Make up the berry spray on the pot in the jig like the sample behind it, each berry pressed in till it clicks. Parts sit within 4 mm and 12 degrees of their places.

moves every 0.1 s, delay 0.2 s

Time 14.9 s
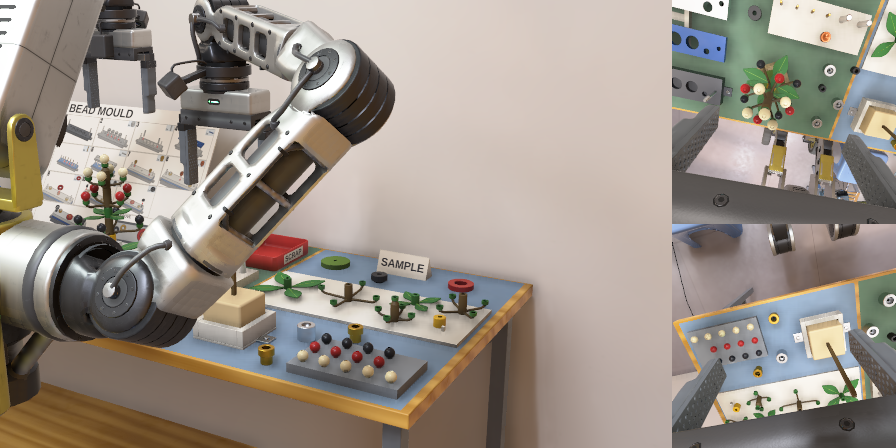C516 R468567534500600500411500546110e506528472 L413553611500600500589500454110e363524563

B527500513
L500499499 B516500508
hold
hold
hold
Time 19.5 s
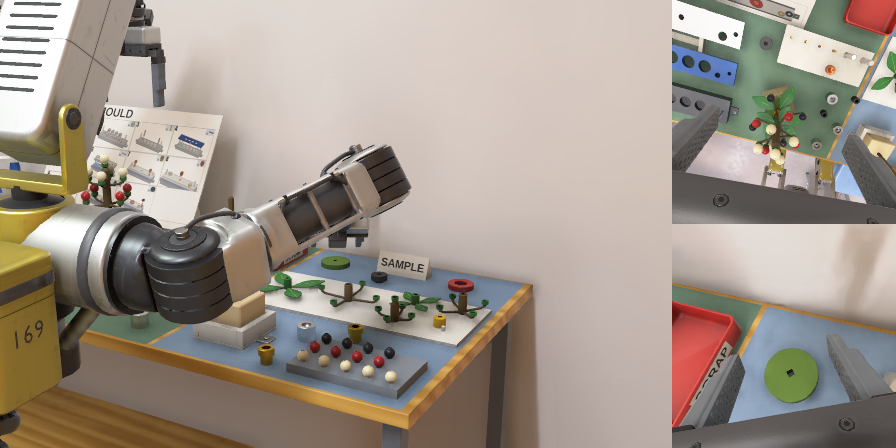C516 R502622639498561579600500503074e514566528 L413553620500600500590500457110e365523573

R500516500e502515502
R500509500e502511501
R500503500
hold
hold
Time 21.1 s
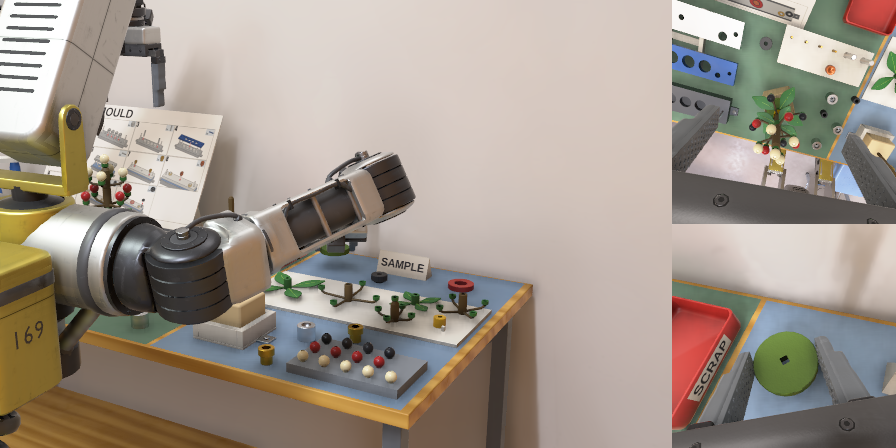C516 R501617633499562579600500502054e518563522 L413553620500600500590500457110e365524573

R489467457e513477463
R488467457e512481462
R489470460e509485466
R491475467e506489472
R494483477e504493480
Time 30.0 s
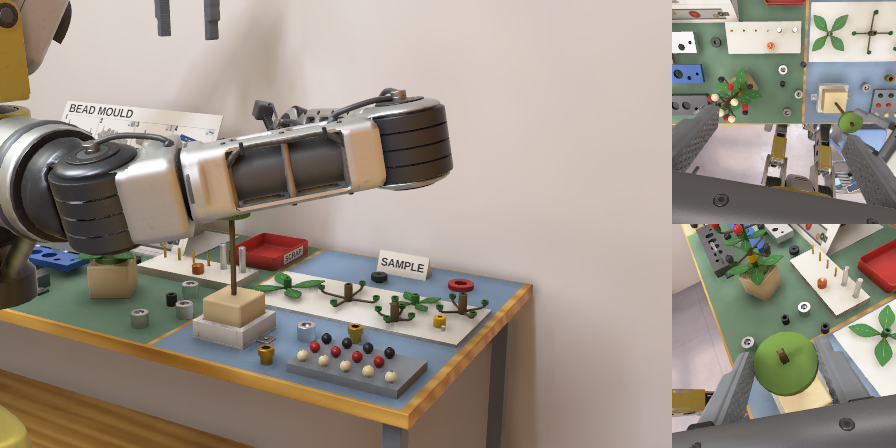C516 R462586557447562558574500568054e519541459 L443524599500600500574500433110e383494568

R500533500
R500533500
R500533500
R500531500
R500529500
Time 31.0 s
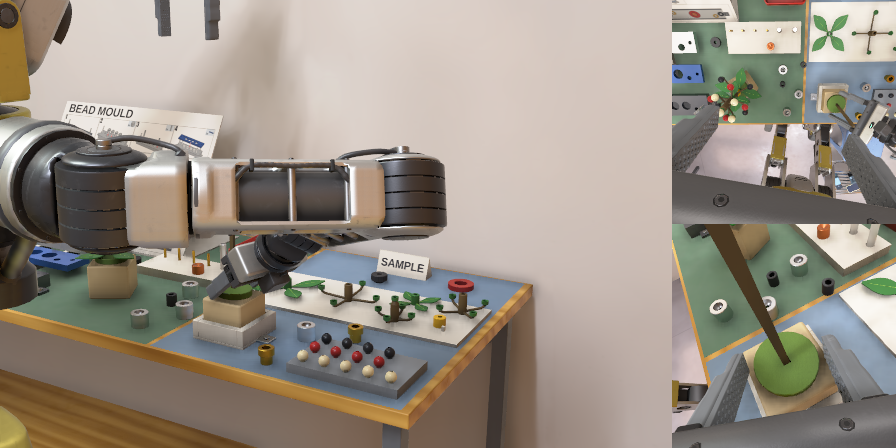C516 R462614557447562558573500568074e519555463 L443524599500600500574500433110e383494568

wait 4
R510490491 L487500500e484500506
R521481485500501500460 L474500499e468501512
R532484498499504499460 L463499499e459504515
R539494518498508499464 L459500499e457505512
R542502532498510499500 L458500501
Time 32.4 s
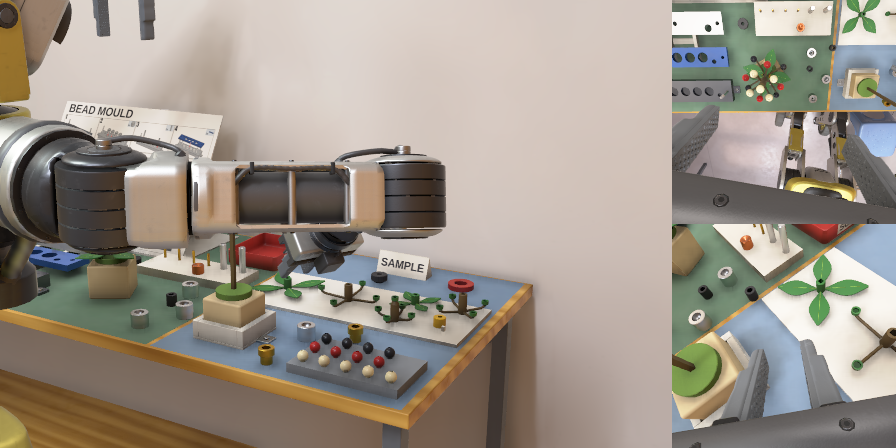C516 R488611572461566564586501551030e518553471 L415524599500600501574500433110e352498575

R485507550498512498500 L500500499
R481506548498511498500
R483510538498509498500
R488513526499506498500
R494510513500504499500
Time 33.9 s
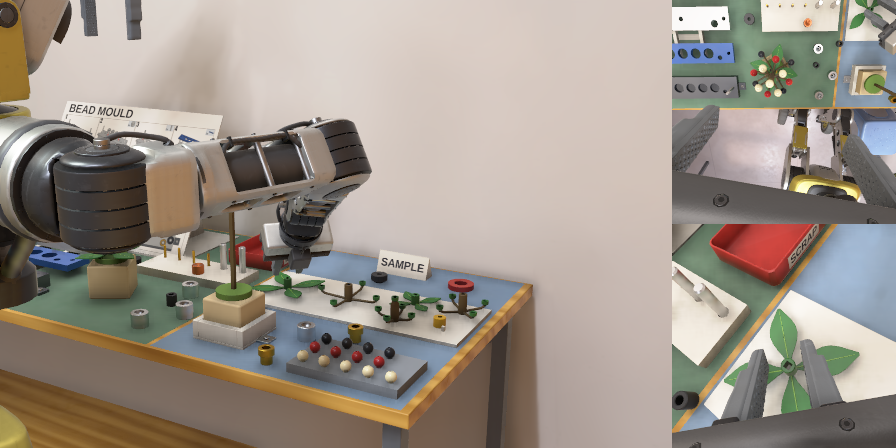C516 R481626603481571568596500527030e500554501 L413524599500600500574500433110e351499576

hold
hold
R500500499500500500480
hold
hold
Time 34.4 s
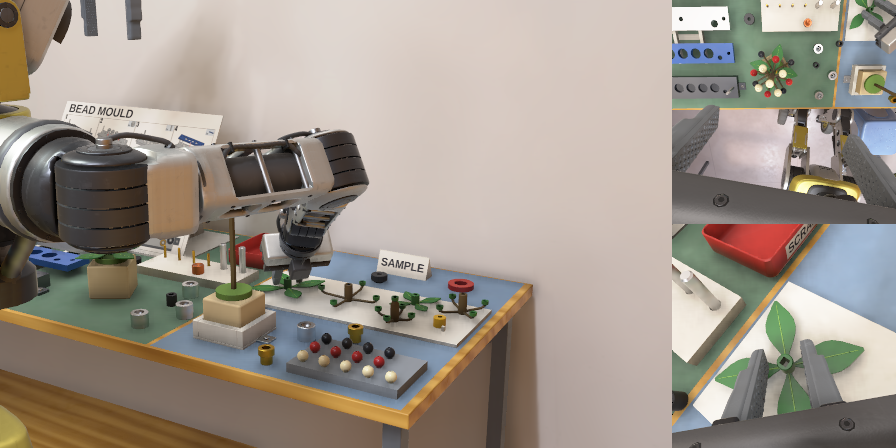C516 R481627603481571568596500527013e499556502 L413524599500600500574500433110e351499576

hold
R500497500
R500483500500500500496
R500466500
R500453499
R499448498
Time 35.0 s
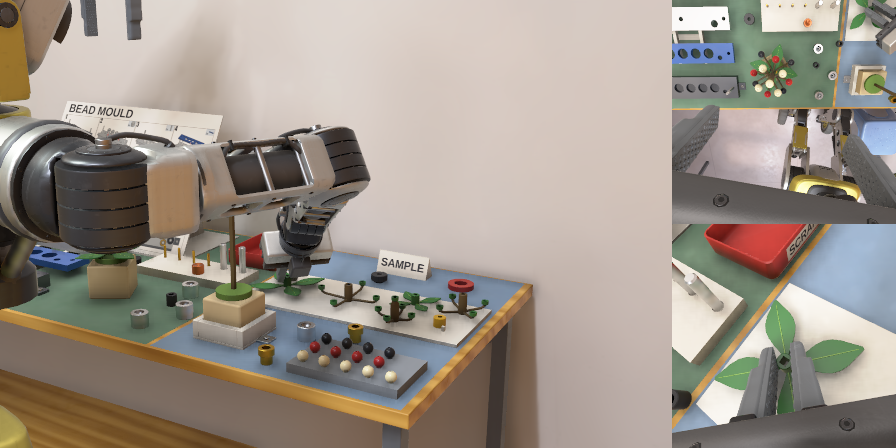C516 R481622603481571568596500527013e500550501 L413524599500600500574500433110e351499576

R497446494
R494447488
R492450480e503458479
R489455472e502457475
R487462465e501458470
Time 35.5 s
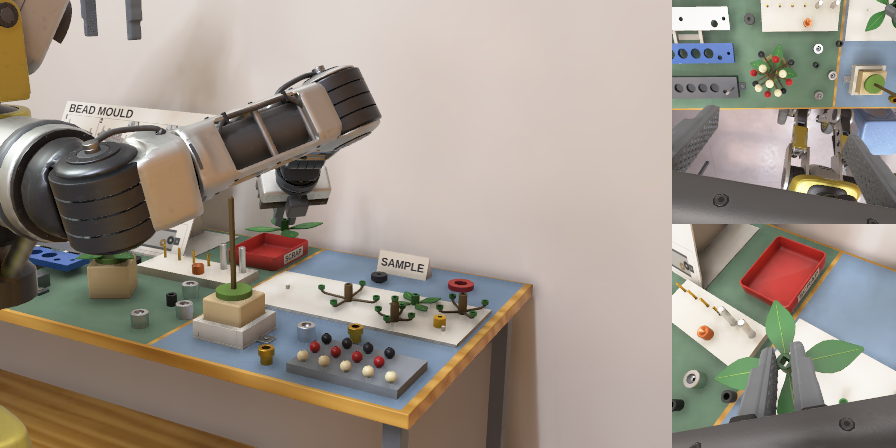C516 R479595599481571568596499527013e502530493 L413524599500600500574500433110e351499576

R485469459
R483476455
R481479453
R481482452
R481484453
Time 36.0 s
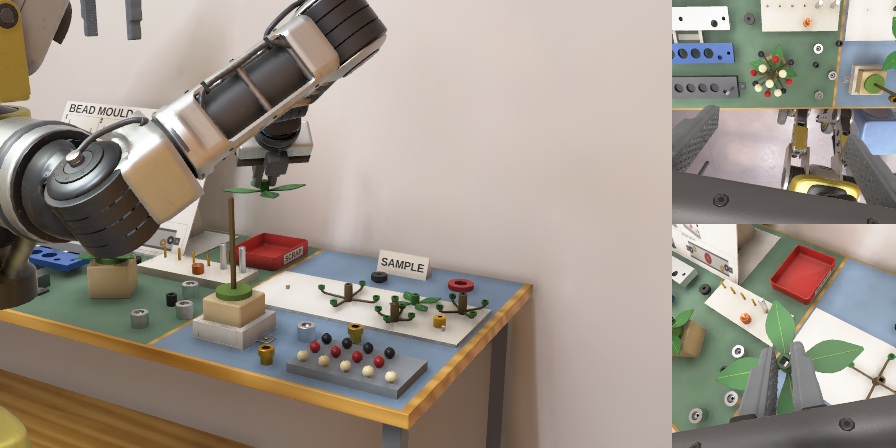C516 R471577578481570568596499527013e501508475 L413524599500600500574500433110e351499576

R484491460
R488497470
R494500484
R498501495
hold
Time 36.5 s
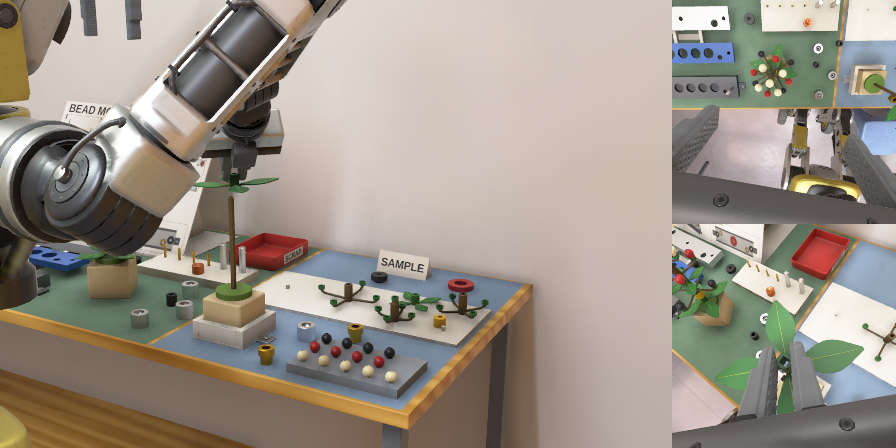C516 R463571557481571568596499527013e495496461 L412524599500600500574500433110e351499576

hold
hold
R500504500e500500503
R500508500e498499505
R500509500e498499506
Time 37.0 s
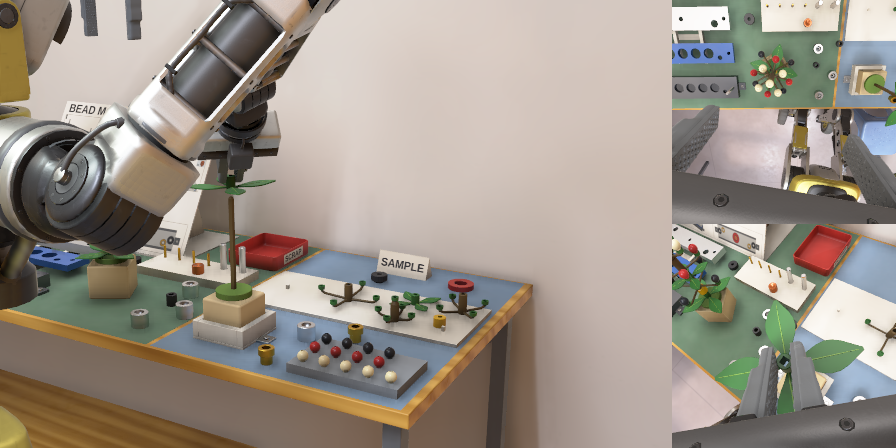C516 R463571557481571568596500527013e495497461 L413524599500600500574500433110e351499576

R500509500e498500506
R500513500500501501500e499501508
R499518500e507510509
R499526500500500500500
R500531500 L500500500
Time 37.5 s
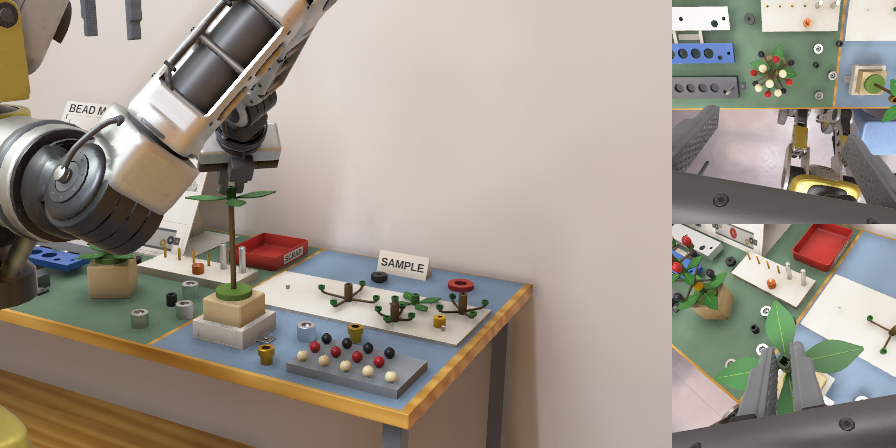C516 R463577557481571568596500527013e496498465 L413524599500600500574500433110e351499576

R501532500
R501533500
R500533500e519538510
R500533501e515537510
R500532501e515541506
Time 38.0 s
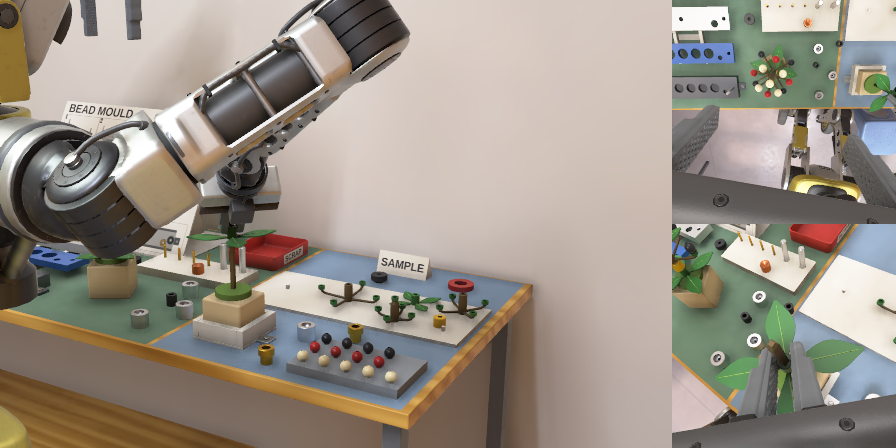C516 R463594557481571568596500527013e510519470 L412524599500600500574500433110e351499576

R500530500e515545501
R500523500e510536500
R500515499500500500517e506523498
R500507500e502511500
Re500503501
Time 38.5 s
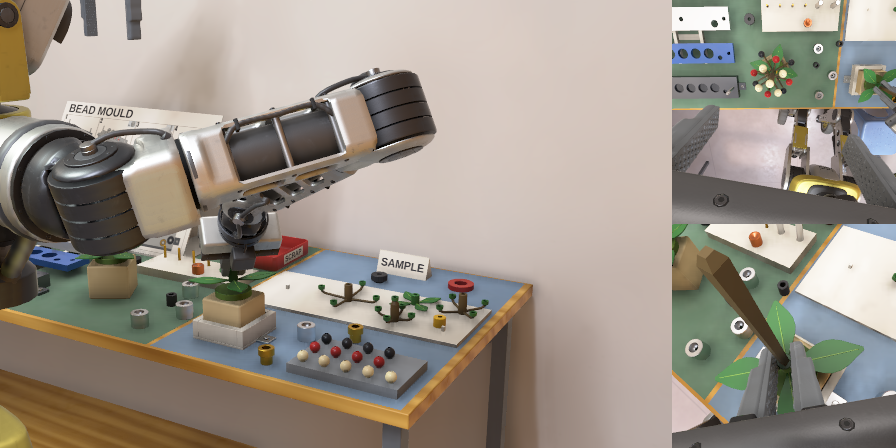C516 R463609557481571568596500527014e516538472 L413524599500600500574500433110e351499576

R500500500
hold
hold
hold
hold
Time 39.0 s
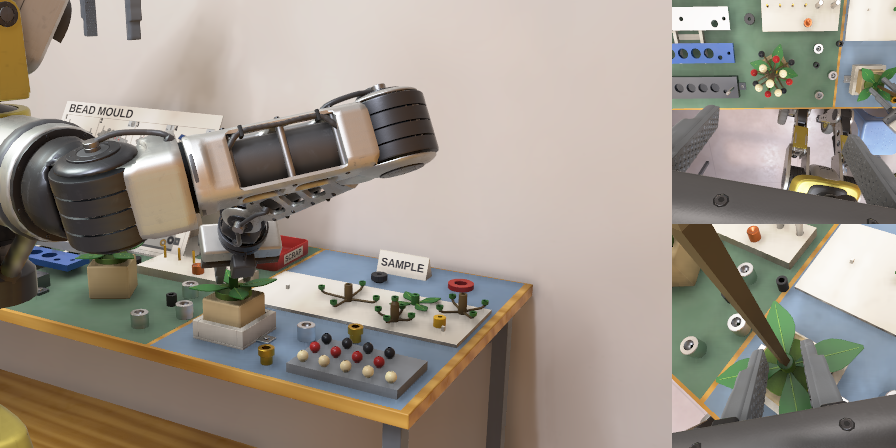C516 R463610557481571568596500527030e516539472 L412524599500600500574500433110e351499576

R505487488
R513477478500501500506
R530483484500502500500e505486464
R546498497500504500500e505498469
R554506505500505500500e505508475
R556509508500505500500e504513483
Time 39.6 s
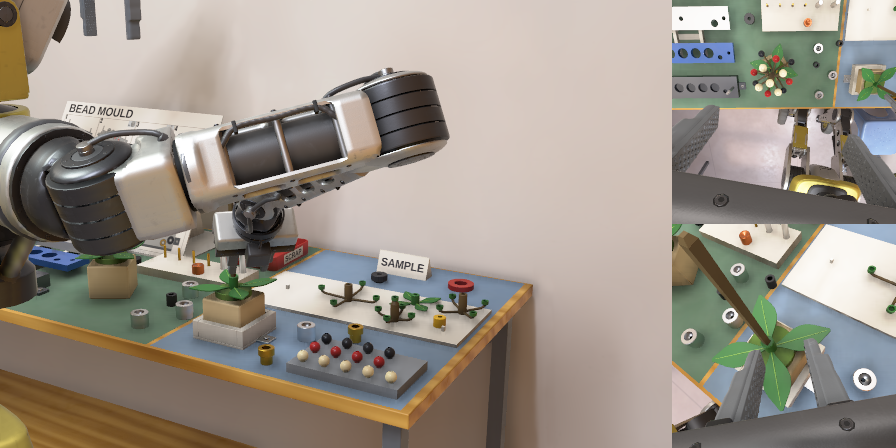C516 R475604552483570569597500524036e518534458 L412524599500600500574500433110e351499576

R556510509500505500500e504516487
R556511509500505500500e503515492
R555511509500505499500
R556510509500505499500
R555510509500505500500
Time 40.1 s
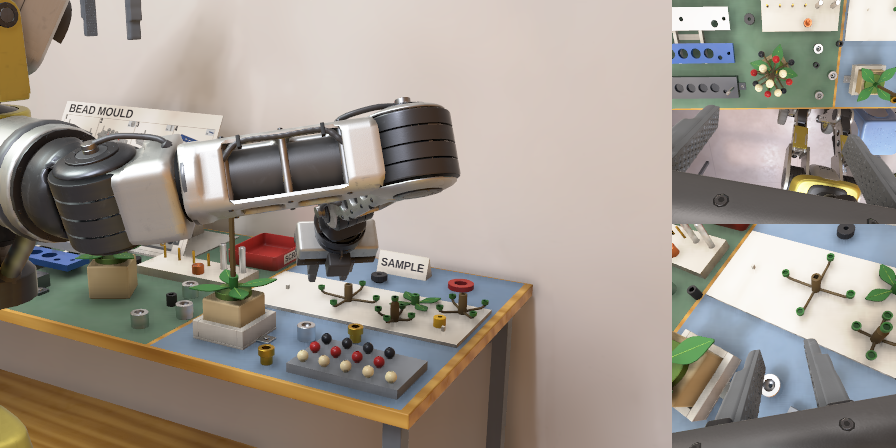C516 R505610556490570570599500514036e520541452 L412524599500600500574500433110e351499576

R556511509500505500500
R556511509500505499500
R553511508500505499500
R543514507500504499500
R531516505500503500500
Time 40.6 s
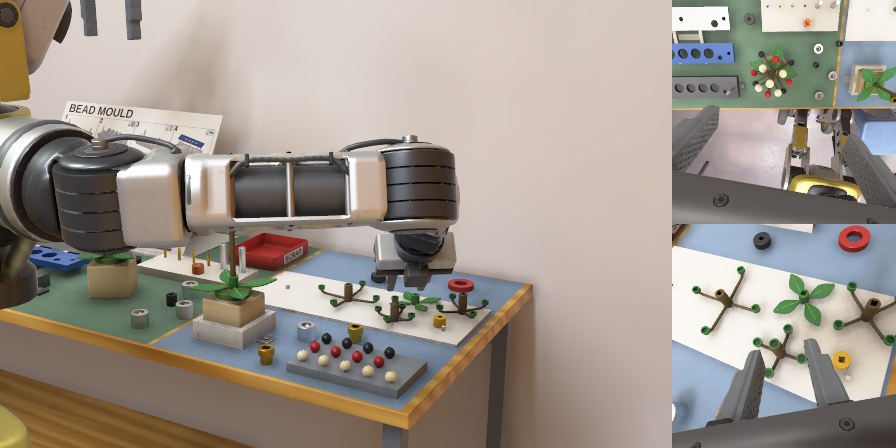C516 R534615561496571571600500505036e520552455 L412524599500600500574500433110e351499576

R516511502500502500500
R505503501
hold
R500500500
hold
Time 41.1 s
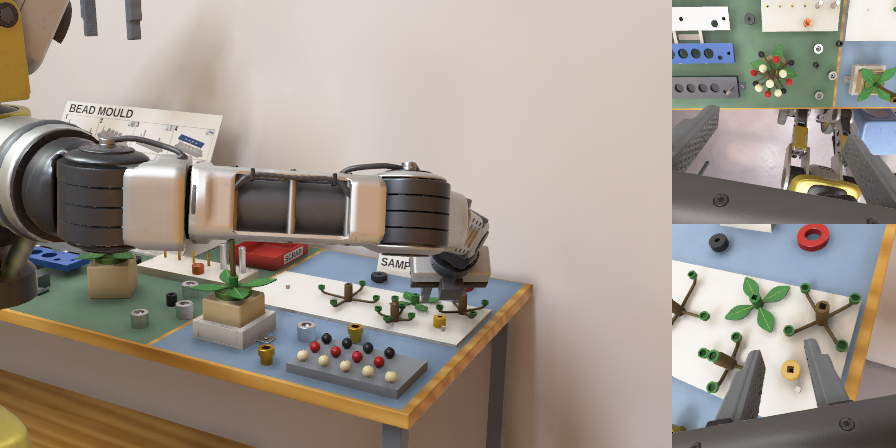C516 R543620562498571571600500502036e520558459 L412524599500600500574500433110e351499576

hold
hold
R500510500
R501520499
R500522499
R500516500
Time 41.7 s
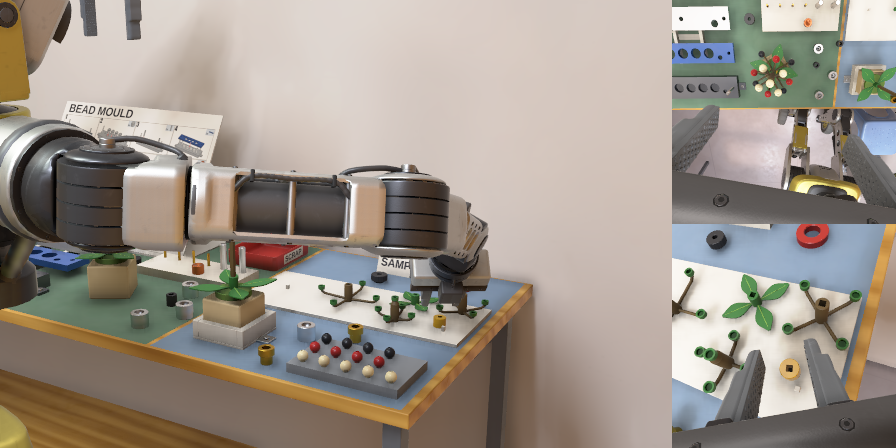C516 R543625561498571571600500502036e520560459 L412524599500600500574500433110e351499576

R500508500
R500503500
hold
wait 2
R500500500500500500479
hold
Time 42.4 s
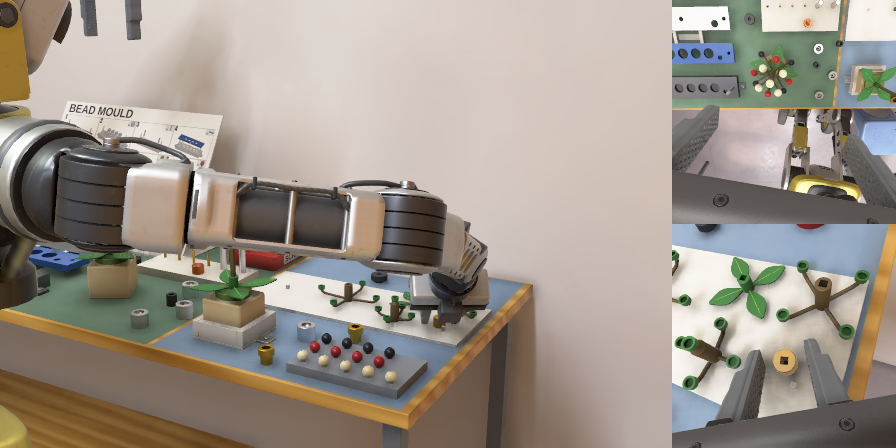C516 R543629561498571571600500502036e519563460 L412524599500600500574500433110e351499576

hold
hold
R499491500500500500494
R498476500
R490466500500501500500
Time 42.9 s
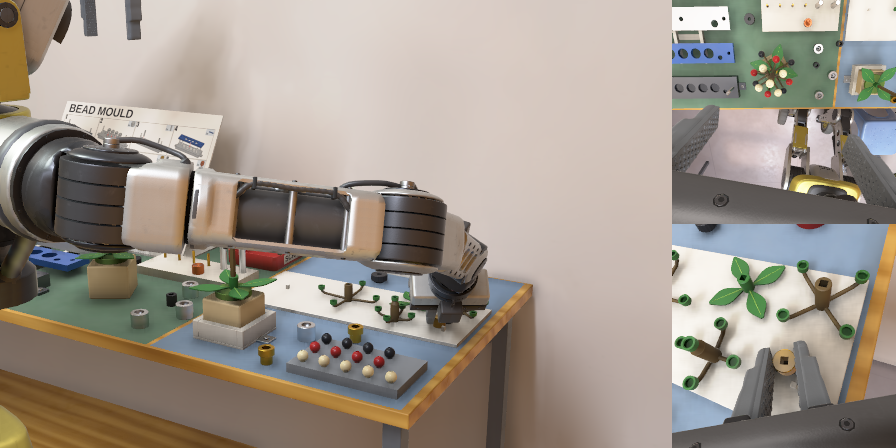C516 R542627562498571571600500502019e519562460 L412524599500600500574500433110e351499576

R474466499500502500500
R463469498500504500500e501457494
R458472497499504500500e498456496
R456474497499504501500e497468495
R456475497500504501500e499486492
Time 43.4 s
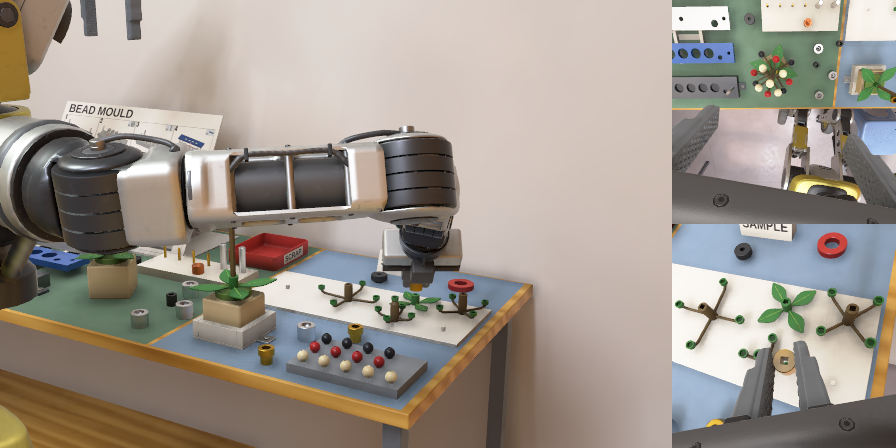C516 R529610561502571571600499498019e520543456 L412524599500600500574500433110e351499576

R457474497500504500500e499492494
R458473498500504500500
R457473499500504501500
R457473498500504501500
R457473498500504500500
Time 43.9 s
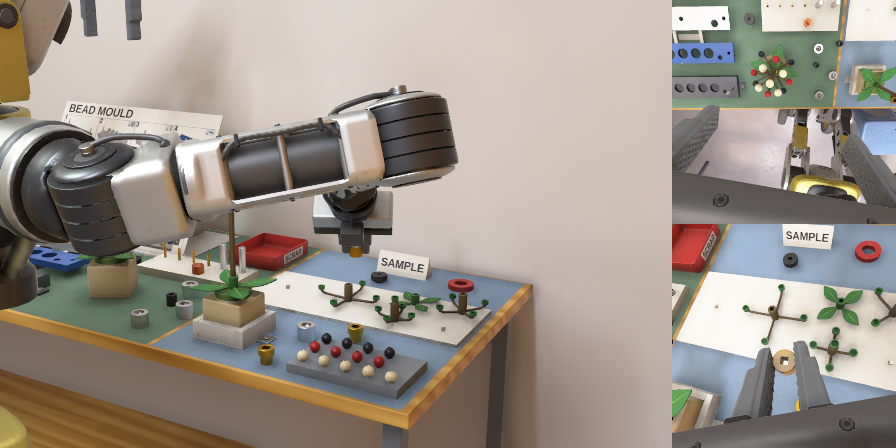C516 R505596560507571570600500490019e519536454 L412524599500600500574500433110e351499576

R457473498500504500500e494483515
R457474498500504500500e492480518
R457474498500504500500e490478521
R457474497500504501500e487477523
R457473497500504501500
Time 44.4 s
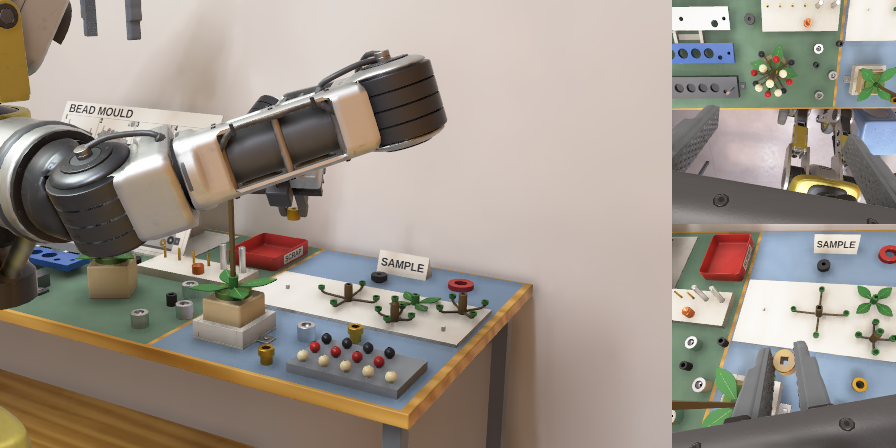C516 R482582558513571570599499483019e515527462 L412524599500600500574500433110e351499576

R461478498500503500500
R469487499500503500500
R480495499
hold
hold
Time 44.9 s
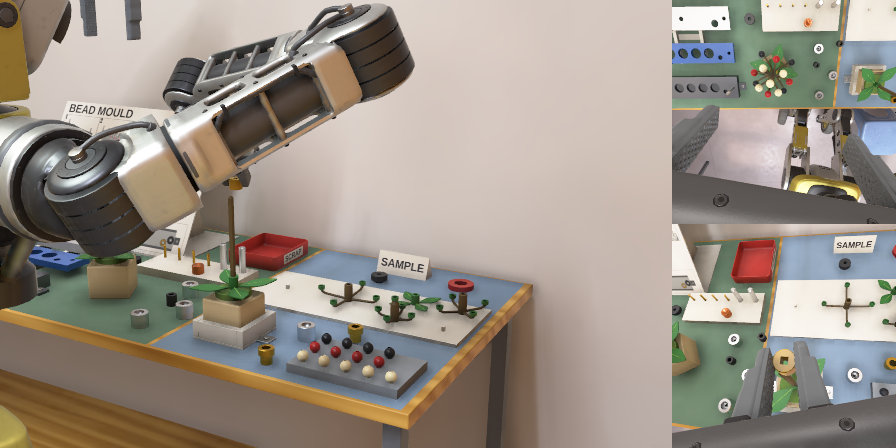C516 R464572557516571569597500477019e508518473 L412524599500600500574500433110e351499576

hold
hold
R500500500
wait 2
R500503500
R500507500
R500509500
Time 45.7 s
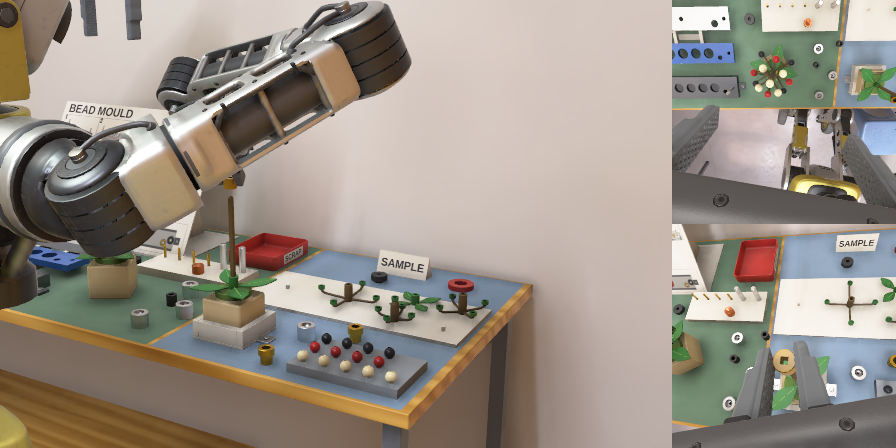C516 R464573557516571569597500477019e508518474 L412524599500600500574500433110e351499576

R500508500
R500507500
R500507500
hold
hold
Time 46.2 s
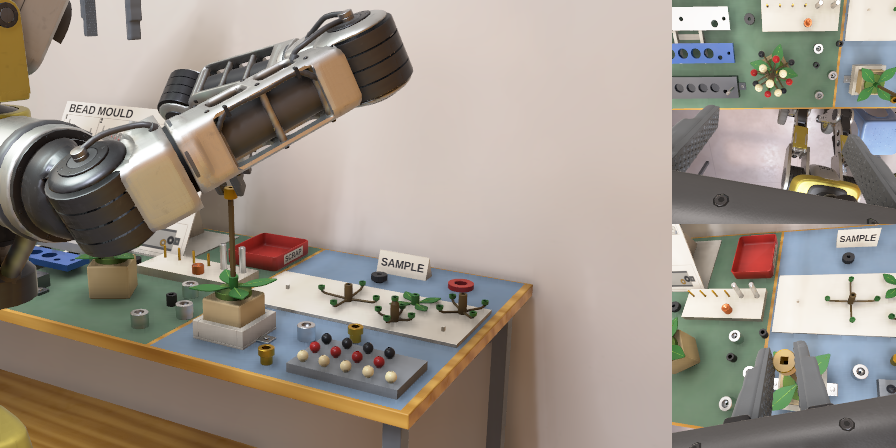C516 R464577557516571569597500477019e509521475 L412524599500600500574500433110e351499576

hold
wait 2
R500513500e499503505
R500526500
R500532500
R500532500
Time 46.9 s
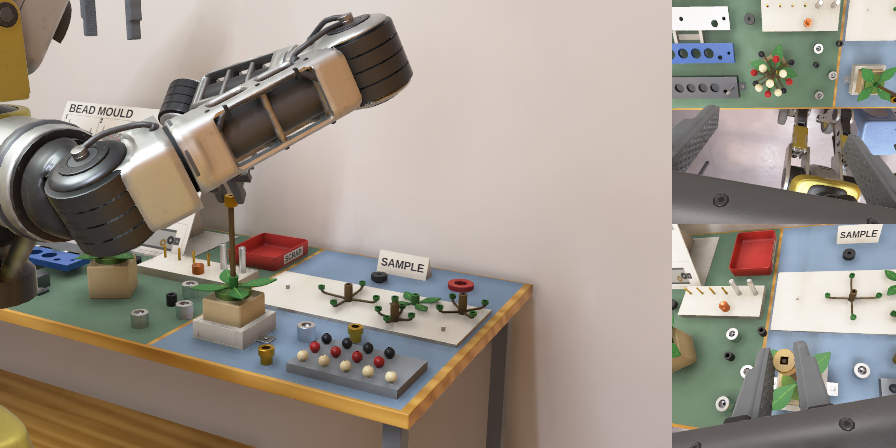C516 R463582557516571569597500477019e509523477 L412524599500600500574500433110e351499576

R500532500e500519512
R500532500
R500531500
R500529500
R500521500
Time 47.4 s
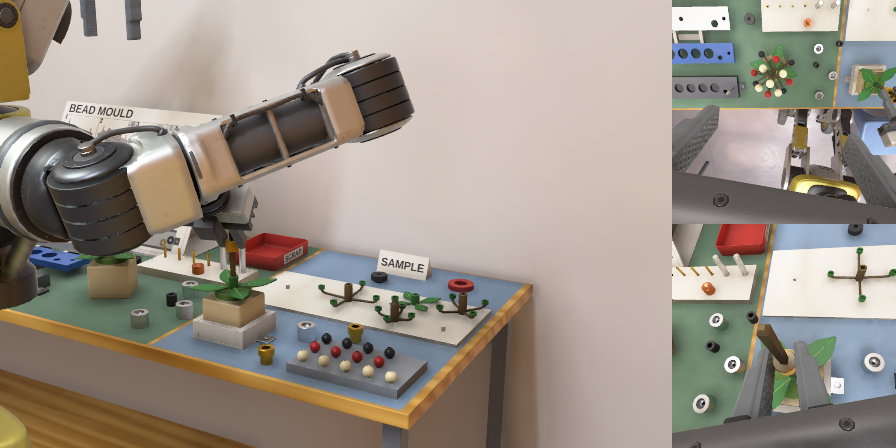C516 R464600557516571569597500477019e511534482 L412524599500600500574500433110e351499576

R500514500500500500517e498507505
R500507500e497501504
Re498499502
hold
hold
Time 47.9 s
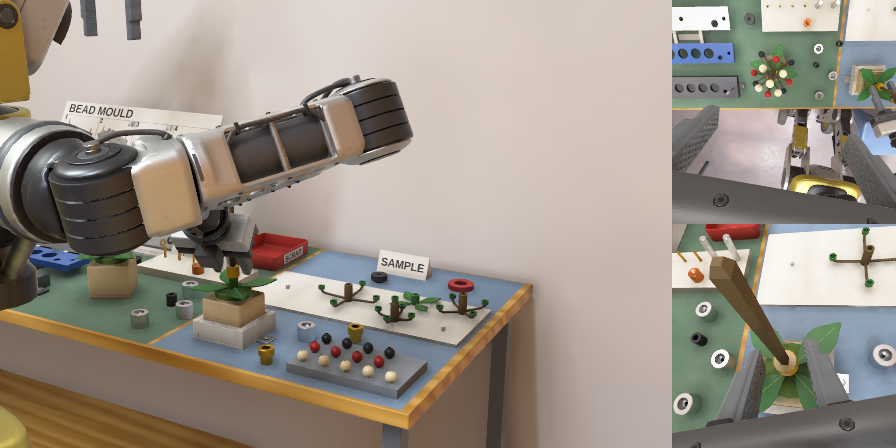C516 R463606557516571569597500477036e511538485 L412524599500600500574500433110e351499576

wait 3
R498488488
R500478476499500500494
R516482473499498500500
R535494477499495500500
R547503480498493500500e517498435
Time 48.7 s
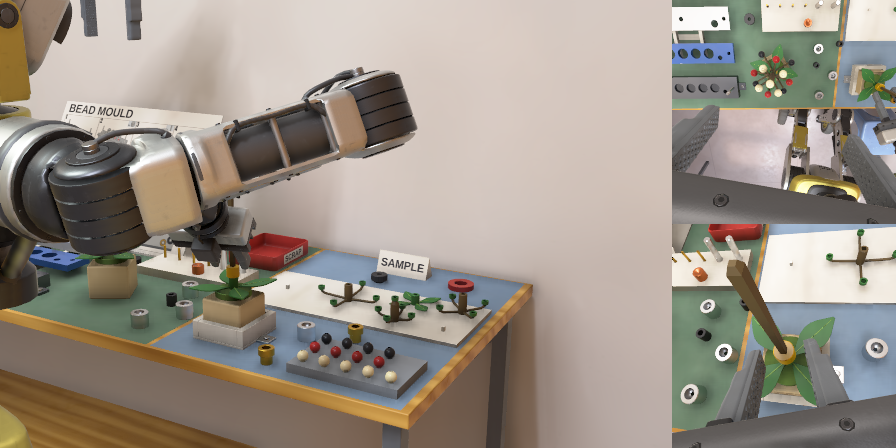C516 R466600550515571569598500478030e514534476 L412524599500600500574500433110e351499576

R550506483498493500500e512504435
R550507485498493500500e507512439
R551509487498492500500e502517447
R551510494498491499500e500515462
R549512503498490499500e500511481
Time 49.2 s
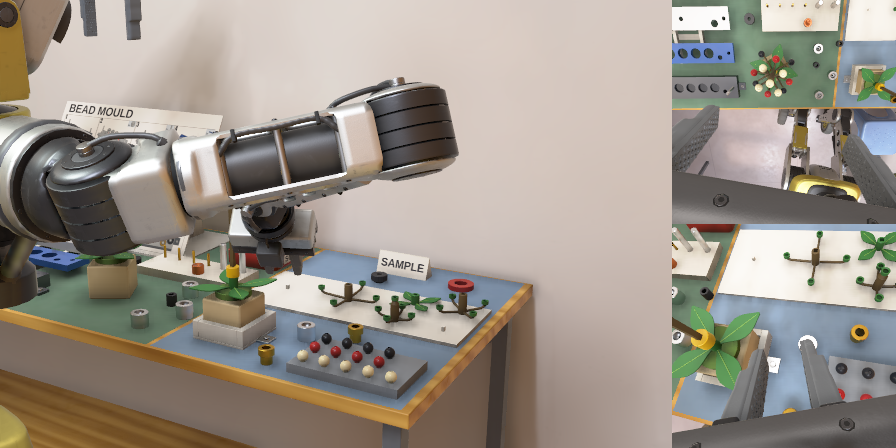C516 R489603541507573568599500490030e519538443 L412524599500600500574500433110e351499576

R541512519497489499500e502505509
R531513534497489499500e503501534
R516511545497489499500
R504509550498490500500
R496508553498492500500
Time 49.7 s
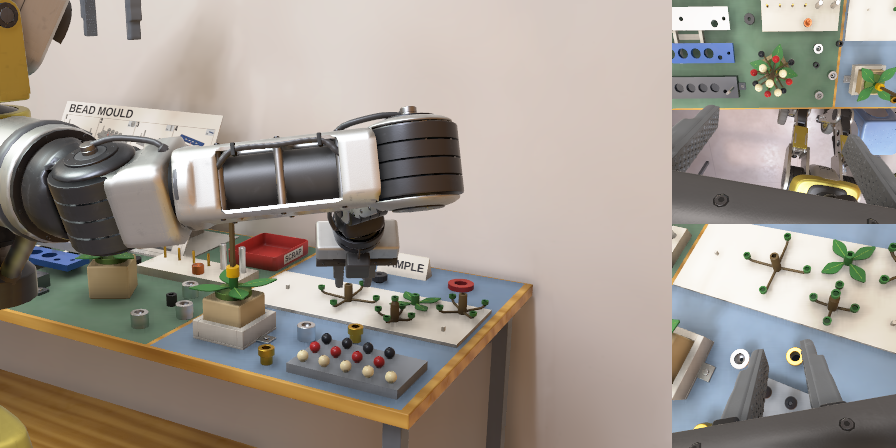C516 R511609550495576565600499508030e520541450 L412524599500600500574500433110e351499576

R492509554498493499500
R490508554498493499500
R490508551499493500500
R492512541499494500500
R493515528499496500500
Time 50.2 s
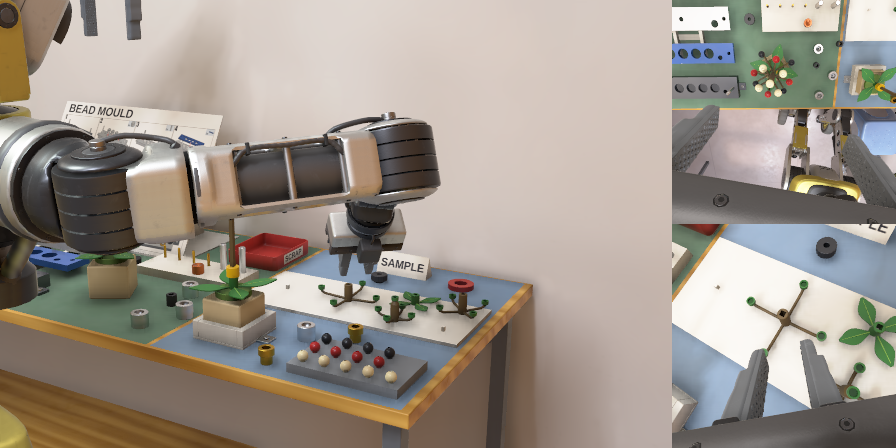C516 R509614581485578561597500524030e515550478 L412524599500600500574500433110e351499576

R495511514
R498504505500499499500
hold
hold
hold
